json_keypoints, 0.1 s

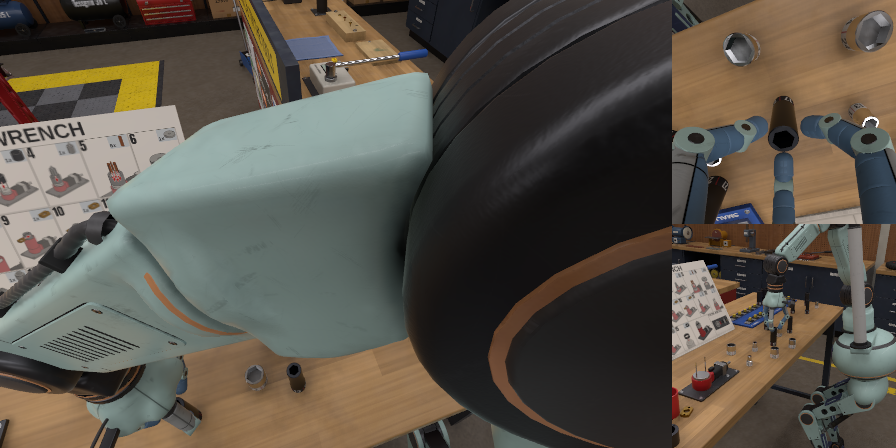R 216 366 73, -1 0 -100, 75 66 0, 33, tips 0 -24 146, 21 12 146, -21 12 147. Base. Camera 52 186 565, 62 -21 -75, -32 -95 0
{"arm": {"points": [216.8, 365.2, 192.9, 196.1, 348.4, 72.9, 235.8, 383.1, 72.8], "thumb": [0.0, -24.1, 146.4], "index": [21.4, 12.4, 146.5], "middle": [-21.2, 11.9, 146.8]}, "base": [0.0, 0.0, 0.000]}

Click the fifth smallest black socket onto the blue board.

{"arm": {"points": [215.8, 365.4, 181.9, 201.5, 353.0, 61.8, 230.6, 378.4, 61.9], "thumb": [0.0, -19.1, 144.4], "index": [14.4, 8.4, 143.5], "middle": [-13.2, 7.9, 143.8]}, "base": [0.0, 0.1, 0.000]}
